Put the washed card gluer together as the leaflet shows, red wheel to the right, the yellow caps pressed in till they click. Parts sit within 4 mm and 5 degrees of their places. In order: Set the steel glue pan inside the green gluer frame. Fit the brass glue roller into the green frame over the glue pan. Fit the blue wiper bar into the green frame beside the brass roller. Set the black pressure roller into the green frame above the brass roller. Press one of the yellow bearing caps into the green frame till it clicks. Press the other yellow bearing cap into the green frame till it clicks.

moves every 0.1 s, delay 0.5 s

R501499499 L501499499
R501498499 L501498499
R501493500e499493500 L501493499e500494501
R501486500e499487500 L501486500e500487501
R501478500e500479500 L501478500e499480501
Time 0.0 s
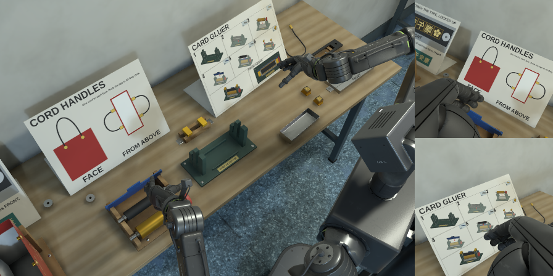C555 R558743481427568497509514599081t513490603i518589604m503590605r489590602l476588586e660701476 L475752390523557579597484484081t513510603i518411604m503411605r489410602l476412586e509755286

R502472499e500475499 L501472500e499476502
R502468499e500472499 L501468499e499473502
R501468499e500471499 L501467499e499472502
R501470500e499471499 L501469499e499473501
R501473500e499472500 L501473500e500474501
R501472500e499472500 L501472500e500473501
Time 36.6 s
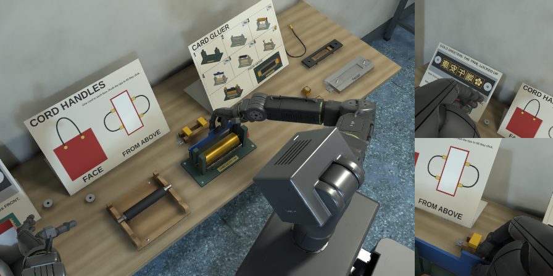C555 R507794462464589471436499577000t513533604i520545605m504545605r492536547l482535543e605734431 L418712343522557579597484485081t513510603i518411604m503411605r489410602l476412586e453715239

R501509499
R501505499
hold
Rt501513495
hold
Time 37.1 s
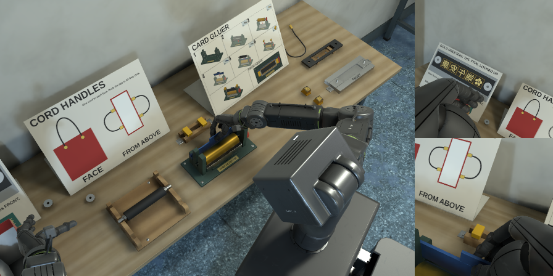C555 R507801461463588471436498577000t513534604i520546605m504546605r492536547l482535543e604738429 L418712343522557579597484485081t513510603i518411604m503411605r489410602l476412586e453715239

hold
R501499499t500506498i499497499m500496498
R501498499499499500500t501500500i500499500m500499500
Rt500499500i500501500m500501500
R501497499t500498500i500501500m500501500
R501489498502500501500t500498500i500502500m500502500
R501478498504500503500t500498500i500503500m500503500
R500462497507501506500t500492500i500508500m500508500r500500502l500499503
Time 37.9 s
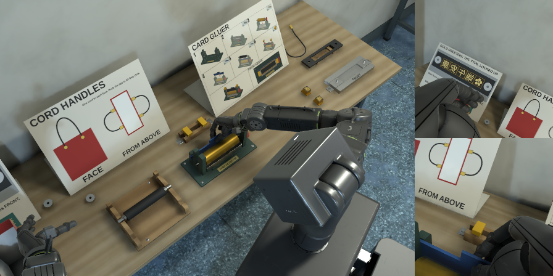C555 R507803461463589472436498577000t512534604i520546605m504546605r492536547l482535543e603739428 L418712343522557579597484485081t513510603i518411604m503411605r489410602l476412586e453715239

R497452493510500509500t500487500i500513500m500513500r500499503
R489456483513501509500t500483500i500517500m501516500r500498506l501498505
R479468472517501509500t500486500i500513500m501513500l500500503
R470481462520503508500r500500503l500500502
R463490456522504507500r500500502l500500501
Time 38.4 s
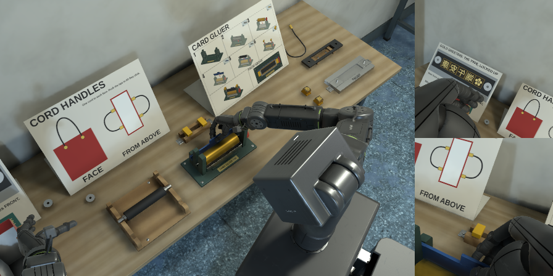C555 R508800461463589473435496576006t512530605i520549605m504549606r492536547l482535543e605738429 L418712343522557579597484485081t513510603i518411604m503411605r489410602l476412586e453715239

R459496451522505507500r500500502l500500501
R457499449522505507500l500500501e459562431
R456503447521504506500e455552427
R456506447519504505500e453542426
R457512447514503503500l501499501e452531429
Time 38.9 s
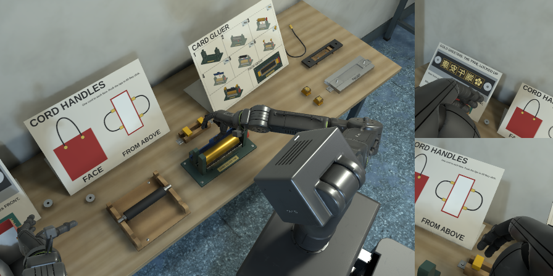C555 R502786454453587490438475574043t512512605i520568606m505568606r492534553l482534548e609745420 L418712343522557579597484485081t513510603i518411604m503411605r489410602l476412586e453715239

R458516447510503501500e456520443
R458520448507503500500e461512460
R459523449505503499500e464507474
R460525450505502499500e465504484
R462526451505502499500e465502493
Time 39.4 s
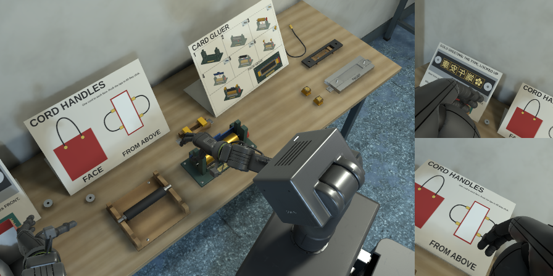C555 R484786435446582519445448566046t512510605i520568605m505569606r492534555l482534549e593770391 L418712343522557579597484485081t513510603i518411604m503411605r489410602l476412586e453715239

R465528457504502500500e466501502
R469530466503501500500e466499510
R476533481502501500500e470497520
R483534495e473496525
R488530504e478496521
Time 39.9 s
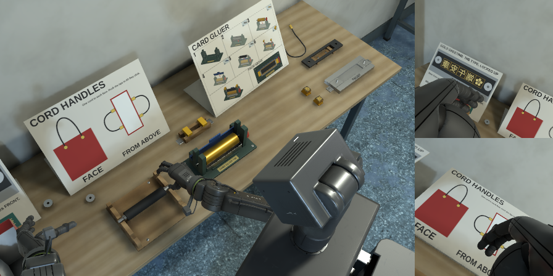C555 R466794414447579530448442562046t512510605i520568605m505569606r492534555l482533550e577776374 L417712342522557579597484485081t513510603i518411604m503411605r489410602l476412586e453715239

R491522508
R494512505
hold
R500502500
hold
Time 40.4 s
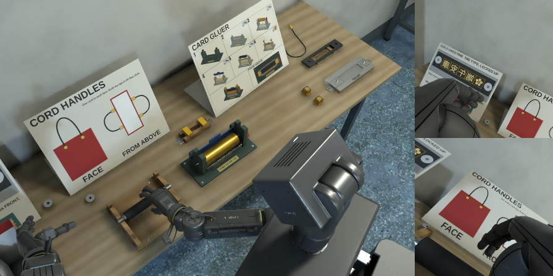C555 R454807401448578535449439561046t512510605i520568605m505569606r492534555l482533550e564776378 L417712342522557579597484485081t513510603i518411604m503411605r489410602l476412586e453715239

hold
hold
hold
R502499501
R502499502
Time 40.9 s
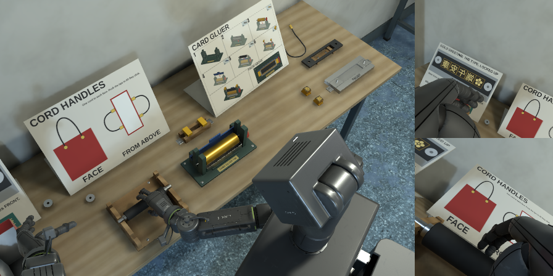C555 R451813403448578535449439561046t512510605i520568605m505569606r492534555l482533550e559775381 L418712342522557579597484485081t513510603i518411604m503411605r489410602l476412586e453715239

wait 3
R501500501t500503500i500497500m500497500
R501500502501500500500t501504500i499498500
Rt501509499i499496500m500495499r500500498l500500499
R501500501t500501500i500499500m500499500r500500501l500501500
Rr500500501l500500501
Rm500501500l500500501
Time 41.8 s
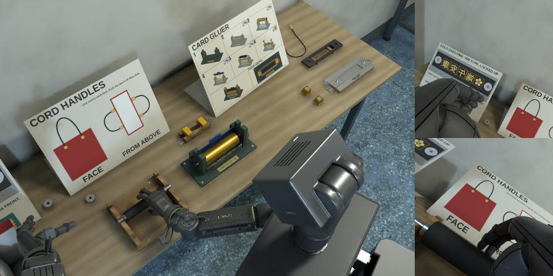C555 R451813404448578535449439561046t512510605i520568605m505569606r492534555l482533550e559775381 L418712342522557579597484485081t513510603i518411604m503411605r489410602l476412586e453715239

hold
hold
Rt500505500i500494500m500495500
hold
Rt500505500i500494500m500495500
Rt500505500i500499500m500495500
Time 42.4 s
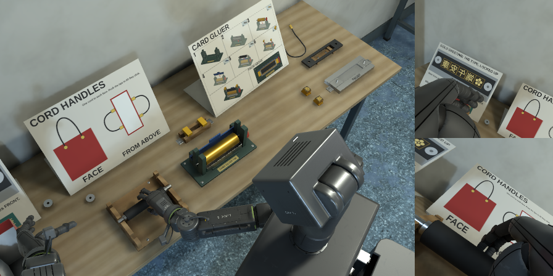C555 R451814404448578536449439560039t513514605i520565606m505565605r492534556l482533550e559775381 L418712342522557579597484485081t513510603i518411604m503411605r489410602l476412586e453715239

Rt500504500m500499500
Rt500503499i500496499m500498499
Rt501510498i499492499m500494498r500500498l500500498
Rt501517495i499489497m500490496
R501498500t501519494i498488497r500500497l501500498
R501497500i499488497m500490497l501501498
R502492500r500500498
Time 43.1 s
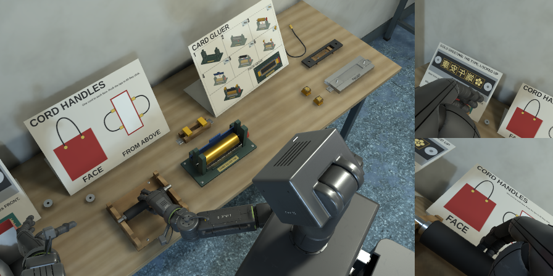C555 R451814404448578536449439560029t513519605i520561606m505560606r492534556l482533550e559775381 L418712342522557579597484485081t513510603i518411604m503411605r489410602l476412586e453715239

R502484500t502520494r500500498l500500498
R504473503r500500498l500500498
R509461507e512498518
R518454514499500500500r500500498l500500498e521497525
R529453524498500499500e530497527
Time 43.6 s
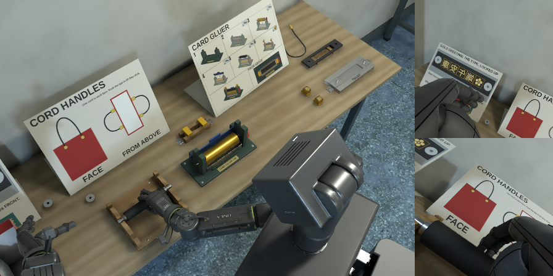C555 R451814404448578535449439560026t513520604i520559605m506559605r492534553l482533548e559775381 L417712343522557579597484485081t513510603i518411604m503411605r489410602l476412586e453715239

R538456531497500498500r500500498l500501498e537495527
R544460537497500498500e541492531
R547466540498500498500e543487535
R550473542498500498500t503521494r500501499e546482536
R551481544e549477535
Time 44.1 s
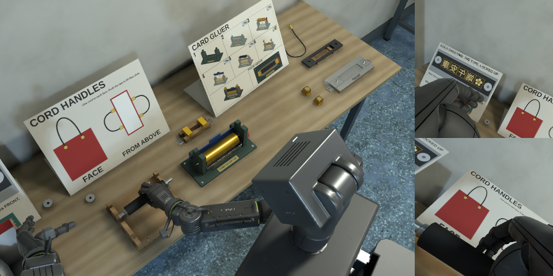C555 R454801407449578535449439561026t512519604i521558605m506558605r492534550l482534545e566774387 L417712342522557579597484485081t513510603i518411604m503411605r489410602l476412586e453715239

R553488545499500499500e551473533
R554495545499500499500e551469531
R554498545499500499500t503521494r499501499
R554500545499500499500
R554501545499500499500
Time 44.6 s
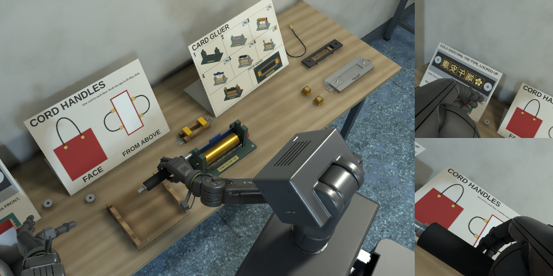C555 R470788420451581532447443563026t512519604i521558605m506558605r492534548l482535543e580771398 L418712342522557579597484484081t513510603i518411604m503411605r489410602l476412586e453715239

R551503543499500499500
R547506540499501499500e533467510
R539508532
R530508524
R519507514
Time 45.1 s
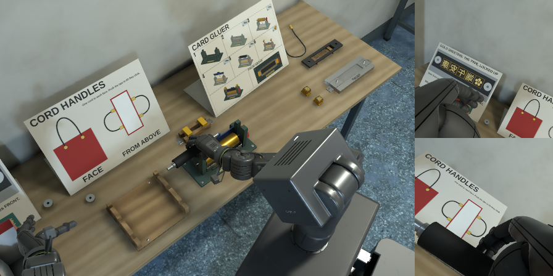C555 R492786439452582530446445564026t513519604i521558605m506558605r491535547l482535543e601758410 L418712343522557579597484485081t513510603i518411604m503411605r489410602l476412586e453715239

R510504507
R505501502
hold
hold
hold
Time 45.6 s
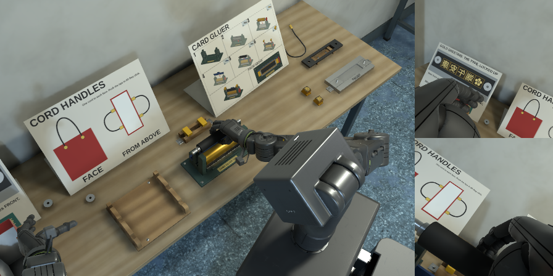C555 R509788454453583528446447565026t513519604i521558605m506558605r491535547l482535543e615746414 L418712343522557579597484485081t513510603i518411604m503411605r489410602l476412586e453715239

hold
hold
hold
R500498498
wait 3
Rt504521494i498491498r500501500
hold
